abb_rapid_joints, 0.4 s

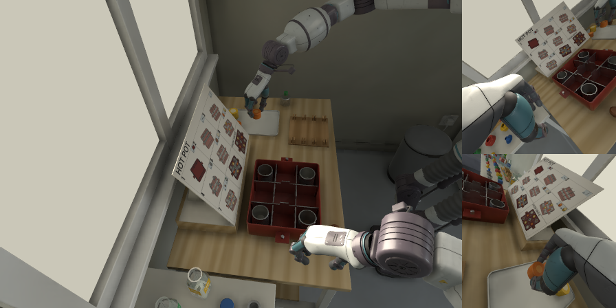R joints 88 46 -87 88 81 -38 -8, 789 -155 103, 3 3 -100, 66 75 4, 20, tips 21 29 153, 23 85 155, 8 55 83. L joints -2 66 23 117 69 -63 2, 549 514 214, 0 0 -100, -97 25 0, 44, tips 21 -26 153, 30 -90 155, 6 -90 154. Torso joints 506. Base. Camera 654 819 928, 18 -64 -74, -98 -18 -9
T_ROB_R: MoveAbsJ [88.4,45.7,-87.3,87.5,81.0,-38.1,-8.4], vmax, fine, tool0;
T_ROB_R: g_MoveTo 20.3;
T_ROB_R: Set_thumb [21.4,28.9,153.3];
T_ROB_R: Set_index [22.8,84.6,155.1];
T_ROB_R: Set_middle [8.4,54.5,83.2];
T_ROB_L: MoveAbsJ [-2.0,66.1,22.9,117.3,68.6,-62.7,2.2], vmax, fine, tool0;
T_ROB_L: g_MoveTo 43.6;
T_ROB_L: Set_thumb [21.0,-26.2,153.2];
T_ROB_L: Set_index [30.3,-90.3,154.5];
T_ROB_L: Set_middle [5.7,-90.0,154.3];
Set_torso [505.8];
Set_base [0.0,0.0,0.0];

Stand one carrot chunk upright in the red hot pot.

T_ROB_R: MoveAbsJ [89.9,43.0,-88.5,96.3,68.9,-41.2,9.0], vmax, fine, tool0;
T_ROB_R: g_MoveTo 5.3;
T_ROB_R: Set_thumb [22.3,35.3,152.3];
T_ROB_R: Set_index [23.5,78.6,154.0];
T_ROB_R: Set_middle [8.4,54.6,83.1];
T_ROB_L: MoveAbsJ [-2.0,66.0,22.7,117.2,68.5,-62.7,2.1], vmax, fine, tool0;
T_ROB_L: Set_thumb [21.2,-26.1,153.2];
T_ROB_L: Set_index [30.3,-90.4,154.5];
T_ROB_L: Set_middle [5.7,-90.1,154.2];
Set_base [-0.1,0.0,0.0];
